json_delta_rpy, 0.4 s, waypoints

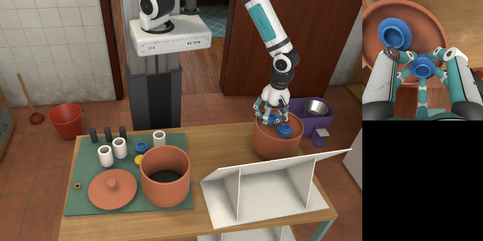R 531 333 160, 0 0 -100, -93 -38 0, 46, tips 0 -31 146, 29 -9 146, 18 24 146, -18 25 146, -30 -10 146. Base. Camera 1265 -246 922, -71 21 -67, 28 96 1

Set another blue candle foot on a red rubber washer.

{"arm": {"position": {"x": 0.4, "y": -0.3, "z": -1.0}, "rotation": {"roll": -0.1, "pitch": -0.2, "yaw": -16.5}, "grip": 0.20, "thumb": {"thumb_x": 0.0, "thumb_y": 8.5, "thumb_z": -3.0}, "index": {"index_x": -11.5, "index_y": 3.5, "index_z": -5.0}, "middle": {"middle_x": -7.0, "middle_y": -10.5, "middle_z": -5.0}, "ring": {"ring_x": 6.0, "ring_y": -12.5, "ring_z": -5.0}, "little": {"little_x": 12.5, "little_y": 6.0, "little_z": -5.5}}, "base": {"forward": 0.0, "left": 0.1, "turn_left": 0.0}}
